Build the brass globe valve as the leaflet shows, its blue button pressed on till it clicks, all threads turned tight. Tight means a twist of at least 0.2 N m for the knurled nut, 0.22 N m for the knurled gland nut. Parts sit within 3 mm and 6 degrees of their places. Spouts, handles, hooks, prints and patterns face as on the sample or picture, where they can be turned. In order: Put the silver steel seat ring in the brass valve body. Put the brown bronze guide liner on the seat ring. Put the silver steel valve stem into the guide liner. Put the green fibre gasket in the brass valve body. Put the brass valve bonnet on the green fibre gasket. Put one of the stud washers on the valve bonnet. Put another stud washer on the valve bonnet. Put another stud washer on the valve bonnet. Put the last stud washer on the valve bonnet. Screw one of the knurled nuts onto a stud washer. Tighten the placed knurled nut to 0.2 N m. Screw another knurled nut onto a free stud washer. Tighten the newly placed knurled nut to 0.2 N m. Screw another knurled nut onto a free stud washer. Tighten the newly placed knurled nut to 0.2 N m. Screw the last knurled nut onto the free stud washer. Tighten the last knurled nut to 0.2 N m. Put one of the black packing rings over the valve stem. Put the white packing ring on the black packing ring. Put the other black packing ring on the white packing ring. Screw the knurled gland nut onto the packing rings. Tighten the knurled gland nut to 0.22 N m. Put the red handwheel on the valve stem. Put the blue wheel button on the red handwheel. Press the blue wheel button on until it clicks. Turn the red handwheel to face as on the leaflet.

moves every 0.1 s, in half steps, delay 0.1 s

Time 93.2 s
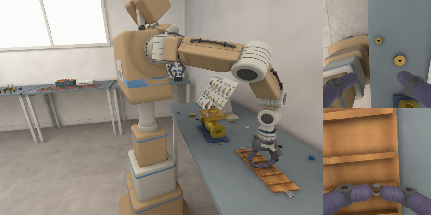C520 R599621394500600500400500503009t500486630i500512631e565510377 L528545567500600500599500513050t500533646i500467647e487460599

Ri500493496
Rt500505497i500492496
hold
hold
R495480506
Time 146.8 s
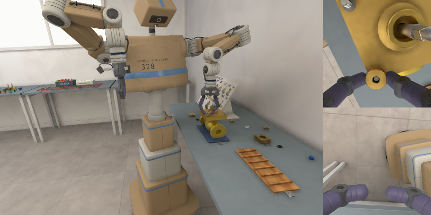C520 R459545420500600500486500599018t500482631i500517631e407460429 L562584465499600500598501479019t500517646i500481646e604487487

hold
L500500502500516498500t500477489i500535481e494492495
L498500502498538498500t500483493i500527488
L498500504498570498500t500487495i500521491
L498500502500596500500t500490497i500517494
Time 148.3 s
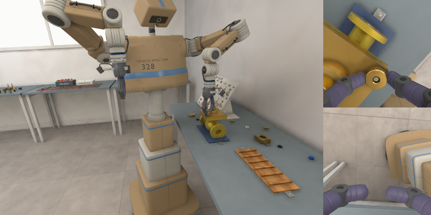C520 R459545420500600500486500599018t500482631i500517631e407460429 L562584465500600500423500436021t500518646i500480646e600481485

L499500506500614500500t500492498i500513496
L499500506500616500500e504504500
L499500506500616500500
L501500506500616500500i500512496
L501500506500614500500t500494498i500511497
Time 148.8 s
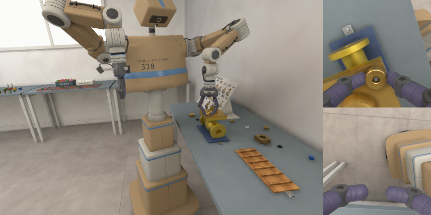C520 R459545420500600500486500599018t500482631i500517631e407460429 L562584465500600500406500534021t500518646i500480646e599480485

L501500506500608500500i500510497
L502500504500570500500t500495498
L502500504500526500500i500509497
hold
Lt500494498i500511497
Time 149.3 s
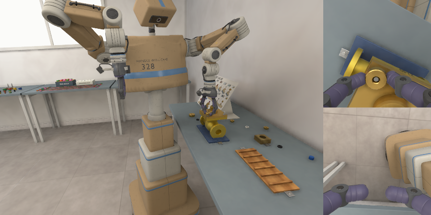C520 R459545420500600500486500599018t500482631i500517631e407460429 L562584465500600500443500582021t500518646i500480646e599479485

Lt500495498i500509497
L500494504t500498499i500503499
L502486502502498500500t500501500i500499500
L502480502500484500500t500503500i500497500
L500476502500464500500t500505500i500496500
L500482502500432500500t500505500i500497500
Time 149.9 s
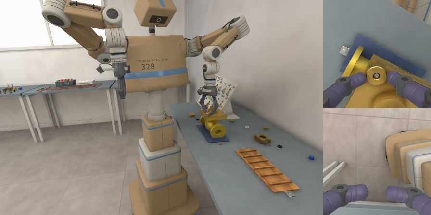C520 R459545420500600500486500599018t500482631i500517631e407460429 L562582466500600500436500577026t500521646i500478646e599478486

L500492502500404500500i500499500e500504500
L500498502500388500500e498506498
L500498502500386500500
L500498502500384500500
L500498504500388500500
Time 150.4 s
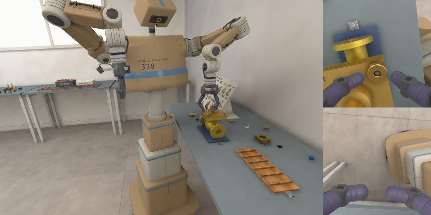C520 R459545420500600500486500599018t500482631i500517631e407460429 L562581465499600500400499497032t500525646i500476646e600478486

L500498504500384500500
L500498502502386500500e500510498
L498496502502386500500
L500498502500386500500
L500498502500388498500
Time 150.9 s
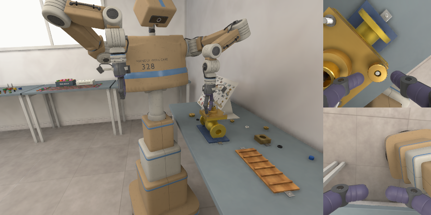C520 R459545420500600500486500599018t500482631i500517631e407460429 L562580465499600500444500417032t500525646i500476646e602481487

L500498502500386500500e498508498
L500498504500384500500
L500498504500386500500
L500498502500386500500
L500498502500384500500e502506500
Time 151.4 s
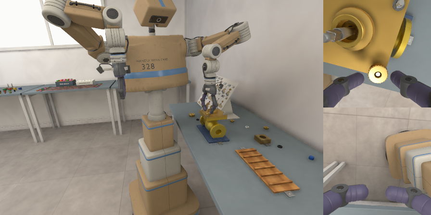C520 R459545420500600500486500599018t500482631i500517631e407460429 L562581466499600500552500415032t500525646i500476646e603483487

L498498502500388500500
L498496502502388500500
L500496502502386500500
L502498502500384500500e502508500
L500498502500384500500
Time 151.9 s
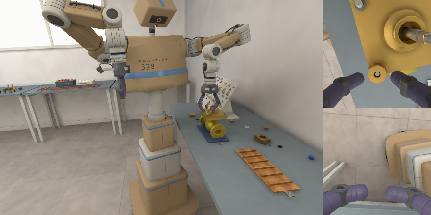C520 R459545420500600500486500599018t500482631i500517631e407460429 L562580465499600500600501502032t500525646i500476646e604486487

L500498504500386500500
L500498504500386500500
L500498502500386500500e502506500
L500498502500384500500e494494497
L498500502500392500500e496488498
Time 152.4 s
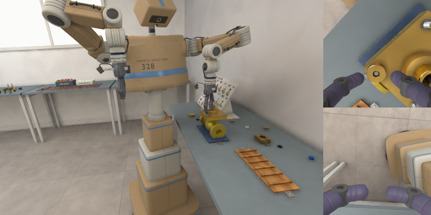C520 R459545420500600500486500599018t500482631i500517631e407460429 L562581465500600500548500587032t500525646i500476646e605488487

L500510504500416500500
L500520504500444500500t500495500i500504500
L500518504500474500500
L500508502500494500500t500495500i500504500
L500500502500516500500t500497499
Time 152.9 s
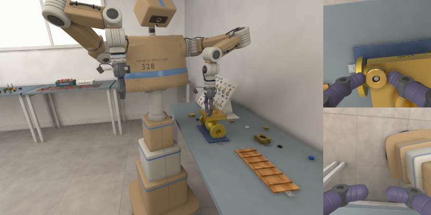C520 R459545420500600500486500599018t500482631i500517631e407460429 L562584465500600500495500600026t500521646i500478646e604489486

L500498502500536500500t500492497i500512496
L500498502500566500500t500486494i500521492e496490498
L500498502500594500500t500485494i500523491
L500496504500608500500
L500496504500608500500
